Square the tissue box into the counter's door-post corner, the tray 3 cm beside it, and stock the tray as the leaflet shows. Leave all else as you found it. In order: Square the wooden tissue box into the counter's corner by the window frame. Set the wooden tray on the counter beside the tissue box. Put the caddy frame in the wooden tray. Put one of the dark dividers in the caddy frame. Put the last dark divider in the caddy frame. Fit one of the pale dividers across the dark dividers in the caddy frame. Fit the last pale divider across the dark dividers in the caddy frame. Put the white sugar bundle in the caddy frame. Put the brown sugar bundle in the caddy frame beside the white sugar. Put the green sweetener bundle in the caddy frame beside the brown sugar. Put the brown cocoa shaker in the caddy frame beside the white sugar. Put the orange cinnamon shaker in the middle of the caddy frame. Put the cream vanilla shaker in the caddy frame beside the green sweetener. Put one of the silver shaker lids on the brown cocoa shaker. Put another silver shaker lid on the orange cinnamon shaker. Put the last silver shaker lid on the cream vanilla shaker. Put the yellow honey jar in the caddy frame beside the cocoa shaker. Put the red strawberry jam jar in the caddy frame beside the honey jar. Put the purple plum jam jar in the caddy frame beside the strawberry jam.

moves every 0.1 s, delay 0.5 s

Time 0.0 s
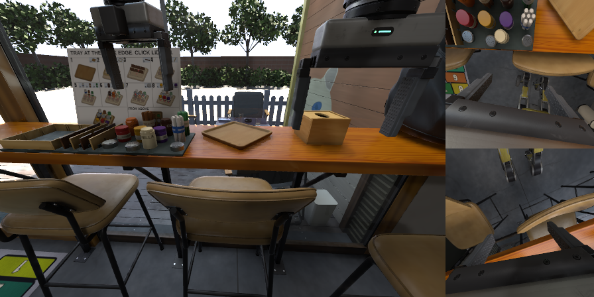C526 R540522306500600500403500524110e582482249 L455511337500600500597500476110e416486285 E514526

hold
R500498500 L500498500
R500495500e500495500 L500495500e500495500
R500489500e500489500 L500489500e499489500
R500484500e500483500 L500484500e499483500
R500480500e500480500 L500480500e500480500
R500476500e499479500 L500476500e502478500
R500475500e499479500 L500474500e503478500
R500477500e499479500 L500477500e501479500
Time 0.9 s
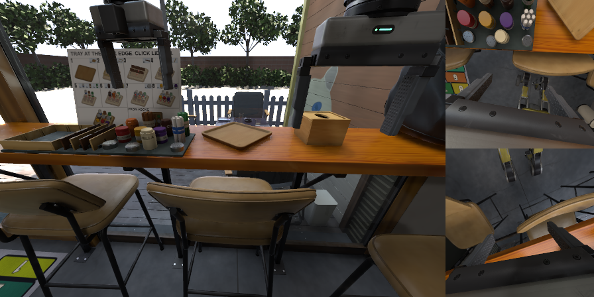C526 R540522306499600500403499524110e582482249 L455511337500600500597500476110e416487285 E514526

R500479500e500479500 L500480500e500479500
R500480500e500479500 L500480500e500479500
R500479500e500479500 L500479500e500479500
R500479500e500479500 L500478500e500479500
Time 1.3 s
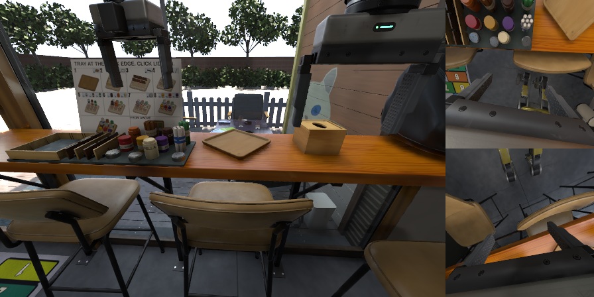C526 R540521306499600500403499524110e582483249 L455510338500600500597500476110e416487285 E514526

R500480500e500479500 L500480500e499479500
R500480500e500479500 L500480500e500479500
R500478500e500479500 L500479500e500479500
R500478500e500479500 L500478500e500479500
